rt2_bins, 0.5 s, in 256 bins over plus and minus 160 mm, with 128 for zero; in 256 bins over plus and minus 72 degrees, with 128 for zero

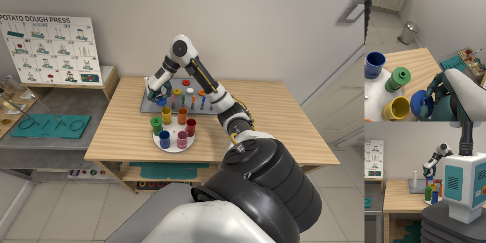R 440 -306 140, 1 -1 -100, 25 97 -1, 7, tips 18 31 106, 18 62 108, 6 45 63, -10 42 56, -22 42 51. Base. Head -44 50. Camera 75 -59 555, 42 -45 -79, -70 -72 4

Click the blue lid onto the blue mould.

0 62 175 123 128 128 161 255 128 128 128 128 128 128 128 128 128 128 128 128 128 128 128 128 128 128 128 128
